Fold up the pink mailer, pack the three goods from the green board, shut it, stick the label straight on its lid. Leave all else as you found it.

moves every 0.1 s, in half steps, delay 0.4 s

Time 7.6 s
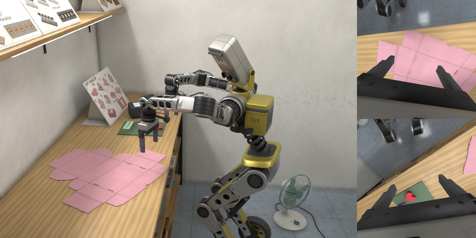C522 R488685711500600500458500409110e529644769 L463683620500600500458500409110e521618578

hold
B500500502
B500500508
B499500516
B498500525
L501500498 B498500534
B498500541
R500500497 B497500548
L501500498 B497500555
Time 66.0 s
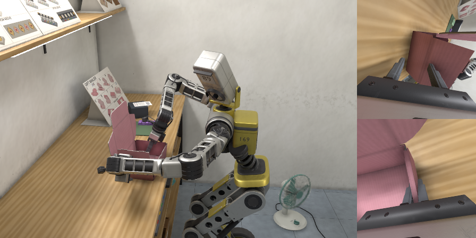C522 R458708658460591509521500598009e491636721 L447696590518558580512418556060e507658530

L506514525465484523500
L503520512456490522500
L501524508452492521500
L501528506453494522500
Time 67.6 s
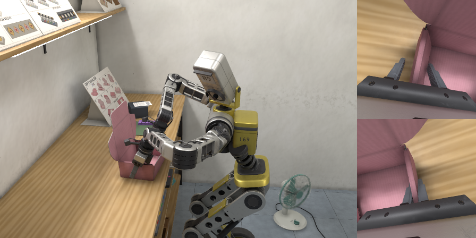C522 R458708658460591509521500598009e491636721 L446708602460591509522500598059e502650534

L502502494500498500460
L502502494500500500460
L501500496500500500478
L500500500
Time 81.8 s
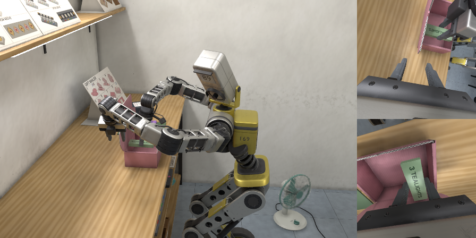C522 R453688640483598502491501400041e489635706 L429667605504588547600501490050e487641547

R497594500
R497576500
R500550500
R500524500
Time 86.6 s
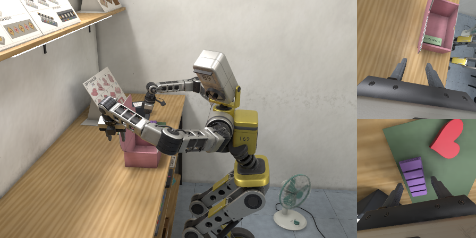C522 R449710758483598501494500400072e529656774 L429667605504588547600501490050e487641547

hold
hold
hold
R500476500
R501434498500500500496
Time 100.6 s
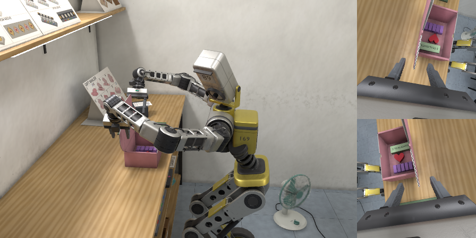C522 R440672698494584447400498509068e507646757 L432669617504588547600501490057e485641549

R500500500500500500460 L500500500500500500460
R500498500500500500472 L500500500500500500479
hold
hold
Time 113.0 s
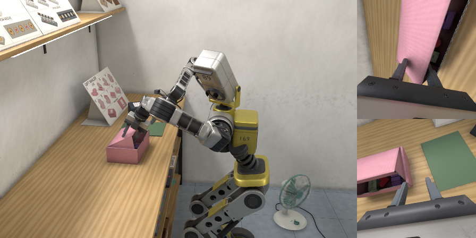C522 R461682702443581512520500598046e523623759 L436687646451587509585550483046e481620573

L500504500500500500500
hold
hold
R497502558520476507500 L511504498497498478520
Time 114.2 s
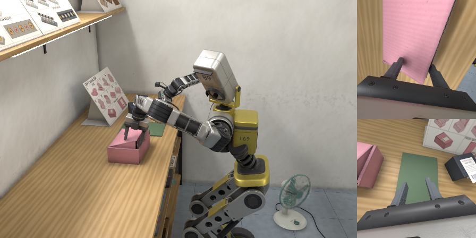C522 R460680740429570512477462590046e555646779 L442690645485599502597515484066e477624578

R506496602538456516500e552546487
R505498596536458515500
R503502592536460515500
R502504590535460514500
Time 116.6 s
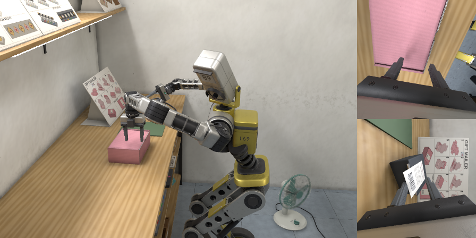C522 R449691803414544473458410485046e557658781 L443687645502600499599498484066e475626582

R500500500500500500460
R500500500500500500486
R502496501 L494498495503500500500
R509482502 L463488469524500498500
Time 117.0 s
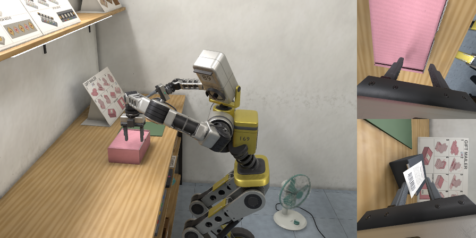C522 R449691803414544474458410485029e557658781 L443687645502600499599498484052e475625582

R519466504 L430474440545500497500
R531448509 L415466420557498498500
R532436507 L418466426554498498500
R534430501 L448478453533498500500
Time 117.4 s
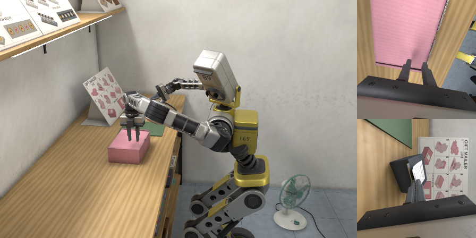C522 R449690803414544473458410485000e558658781 L442687645502600502599499483028e475626581

R531430486500502500500 L480492483
R517446448500506500500 L498498499502500501500
R503466407500510500500 L500500500
R491484383500510500500
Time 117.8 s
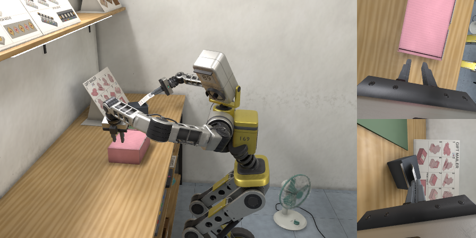C522 R455679805414544474458410485000e563659781 L425680629503592539599503485028e478636562

R485494378500510500500
R483500374499512502500
R483500374497512500500
R484500375498510499500
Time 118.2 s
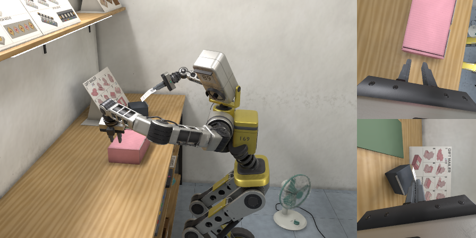C522 R458668788413544479458410488000e572664780 L424680628503591541599504485028e478638560

R483498374498510499500
R481500376497512500500
R477500377499512502500
R475500378499512502500e407442497
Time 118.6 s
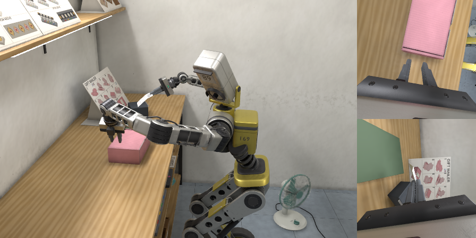C522 R454668761411544486457410491000e572663780 L424680628503591541599504485028e478638560

R473498379497512500500
R471496383498512499500 L500500500
R471500380498514499500
R476498376499514502500e361434435
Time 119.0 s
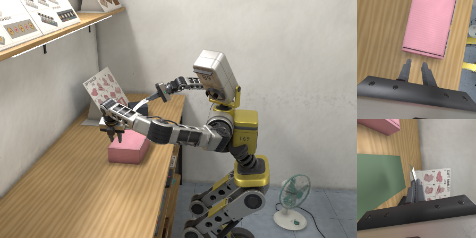C522 R450668735410544494456410495000e557654781 L424680628503591540599504485028e478638560

R483498374499512502500e367440414
R491498376499510502500e380446399
R499502376498510499500e396446386
R501500383498510499500e413452379
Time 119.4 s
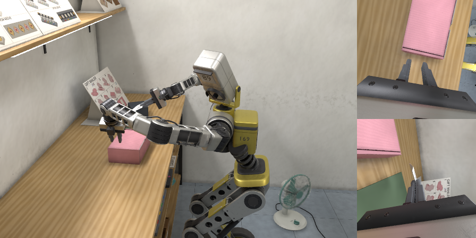C522 R445668713410544501456410499000e536643775 L424680629503591540599504485028e478638560

R499498392500510500500e430468384
R496500412500508500500e448484403
R495500434500504500500e466492426
R497500465500502500500
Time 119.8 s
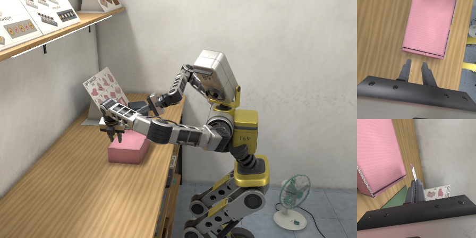C522 R443668686410544508456410503000e510631754 L424680629503591541599504485028e478637560

hold
hold
R500500500
R500504500 L500500503
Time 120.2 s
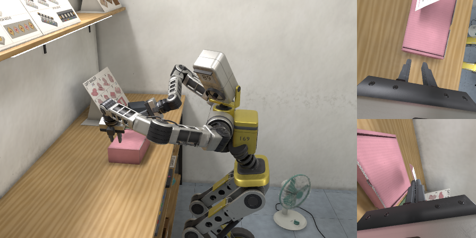C522 R443667670411544513457410506000e499626733 L424680628503591541599504485028e478637560

R498522499 L504500515
R498542499 L507500528
R503554500500502500500 L507500533
R510552500 L507500533
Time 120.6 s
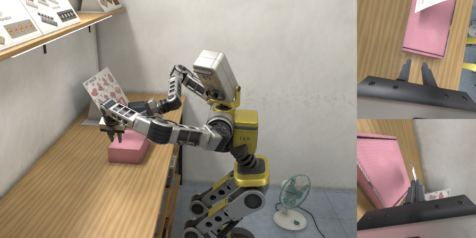C522 R442668669411544513457410506000e498626732 L424680629503591541599504485028e478637560

R518550499 L508500536
R521548496 L508500536e494488521
R517550498 L509500534
R511550498 L508500536
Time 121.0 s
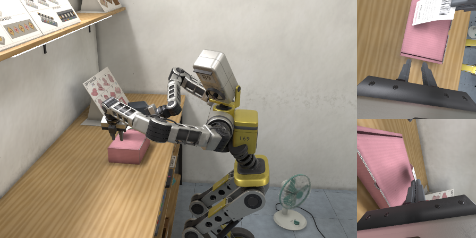C522 R443677669411544514457410506000e495631730 L426680635503591540599504485028e477637564

R506532499 L509504557
L512508577
L515510589
L512512590
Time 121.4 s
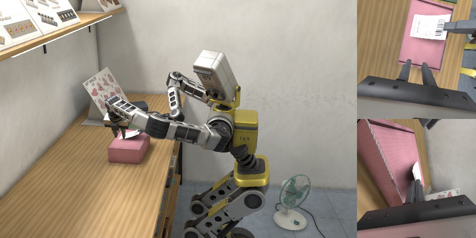C522 R447688668411543514457410506000e492636727 L427680643503591541599504485028e475635568

L512520584
L510530573e488502556
L506542545
L501550516
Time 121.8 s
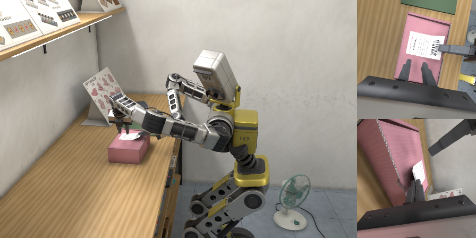C522 R447689668411544514457410506000e491637727 L430682660503591540599503485028e471634580

L497542500
L498528499
L500516500
hold
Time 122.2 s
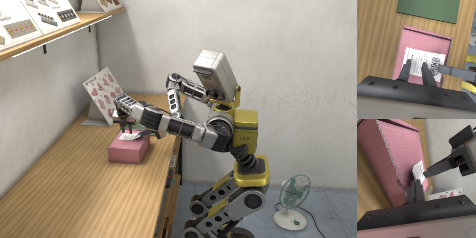C522 R447689668411544514457410506000e491637727 L432689671503591540599503485028e469635588

R500496500
hold
R500496500500500503514
R500492500
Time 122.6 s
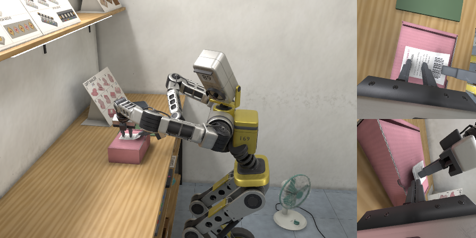C522 R447690668411544514456410506000e491637727 L431692670503591541599504485028e468638587

R500492500
R503496500
R504498501
R514494498
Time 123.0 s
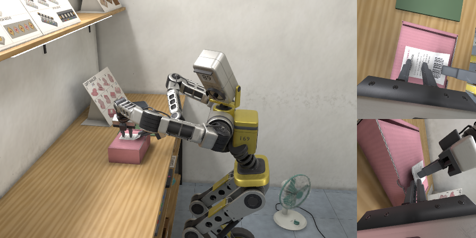C522 R447689669411543514457410506014e491637727 L431692670503591541599503485029e468638587

R526488495
R535486494
R536484499e506482495 L500506500
R534484515 L511494498
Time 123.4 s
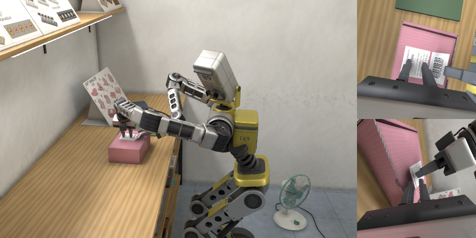C522 R448688668411543514457410506014e492636727 L431693670503591541599503485028e468638587

R534482531 L526482495
R534482541 L543480493
R531484539 L552492491
R519490524 L535508494
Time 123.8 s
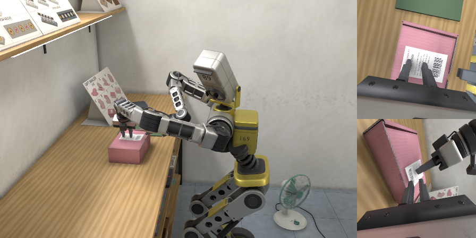C522 R455685668411543514457410506014e492634726 L432693670503591541599503485028e468638587

L511518498
L500520500
L499520502
L500512500
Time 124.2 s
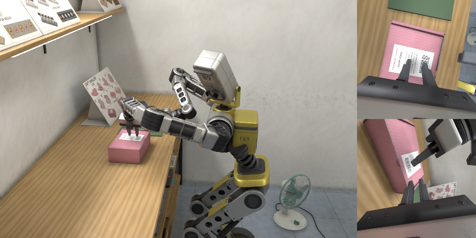C522 R462681676411543514457410506014e496631733 L441690669502591541599504485028e470635583

L500508500
R499502502 L500488500e505488504
L500468500
L502466501
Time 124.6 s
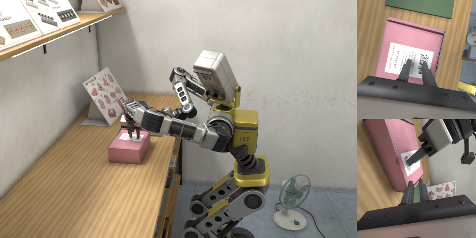C522 R462681676411543514457410506014e497630734 L441693669502591541599504485028e470636582

hold
hold
L500500500
R499498504500500497540 L499494494500500500540
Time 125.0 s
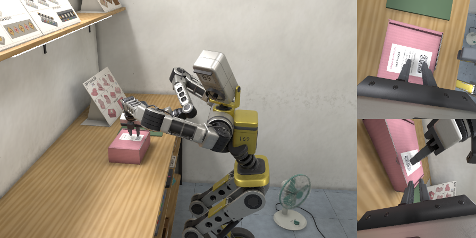C522 R462681676411543514457410506014e497631734 L441689669503591541599504485028e471634582

R496490532499500492540 L496470462500500500540
R490480563496500485540 L496444426500500500525
R488476579497500480516 L495436404
R488476579497500480500e579502598 L496446396
R488478579497500480500e580508583 L495458391
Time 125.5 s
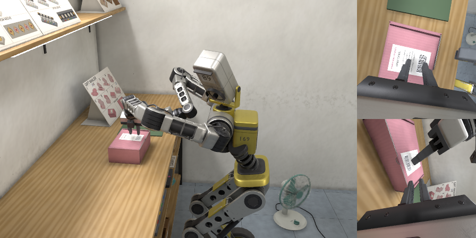C522 R462681677411544514456410506028e497631735 L441688669503591540599504485045e471633582

R488476579496500479500e580514573 L497468388
R488476579496500479500 L499472386
R490476573496498482500 L498474393e540510440
R493486545 L499484432
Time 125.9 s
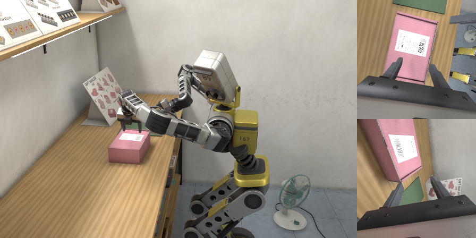C522 R459676691418555513445417508070e511631754 L440676650502591541599504485070e477631567

R497494518501500496500
hold
hold
L500500500
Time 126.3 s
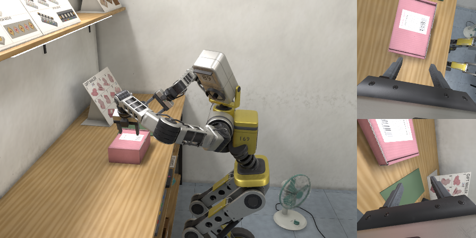C522 R457671709427568510433426510070e528635769 L440669625502591541599504485070e487634551

hold
hold
hold
hold
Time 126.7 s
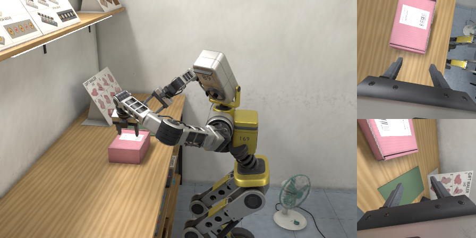C522 R457670710428568511432427510070e528635769 L440669624503591541599504485070e487634551

hold
hold
hold
hold
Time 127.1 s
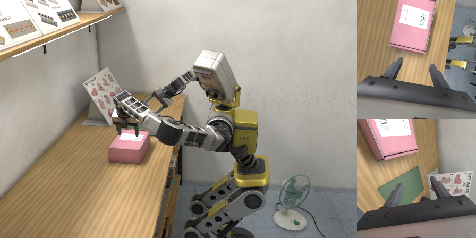C522 R457670710428568511432427510070e528635769 L440669624503591540599504485070e487634551

hold
hold
hold
hold
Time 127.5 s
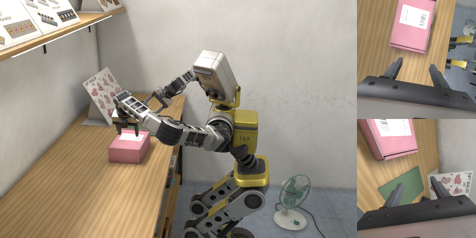C522 R457670710428568511432427510070e528635769 L440669624503591540599504485070e487634551

done
